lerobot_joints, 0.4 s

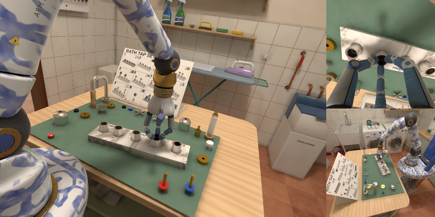R joints 5 21 -18 117 9 42 -112, 433 -137 85, 0 -1 -100, 10 99 -1, 16, tips 0 -14 147, 16 10 146, -13 8 147. Torso joints 539. Base. Camera -48 -334 440, 84 33 -44, 42 -90 13
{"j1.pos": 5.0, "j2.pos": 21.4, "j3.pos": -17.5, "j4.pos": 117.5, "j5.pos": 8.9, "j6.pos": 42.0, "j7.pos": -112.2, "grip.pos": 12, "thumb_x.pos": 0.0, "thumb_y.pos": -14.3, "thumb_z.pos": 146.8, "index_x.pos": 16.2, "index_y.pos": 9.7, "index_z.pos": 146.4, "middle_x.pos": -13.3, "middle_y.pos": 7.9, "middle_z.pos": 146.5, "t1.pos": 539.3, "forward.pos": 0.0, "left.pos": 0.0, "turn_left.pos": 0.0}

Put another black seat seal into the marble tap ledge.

{"j1.pos": 5.0, "j2.pos": 21.4, "j3.pos": -17.5, "j4.pos": 117.6, "j5.pos": 8.9, "j6.pos": 41.8, "j7.pos": -112.2, "grip.pos": 13, "thumb_x.pos": 0.0, "thumb_y.pos": -15.3, "thumb_z.pos": 146.8, "index_x.pos": 17.8, "index_y.pos": 10.3, "index_z.pos": 146.2, "middle_x.pos": -14.8, "middle_y.pos": 8.4, "middle_z.pos": 146.4, "t1.pos": 539.2, "forward.pos": 0.0, "left.pos": 0.0, "turn_left.pos": 0.0}
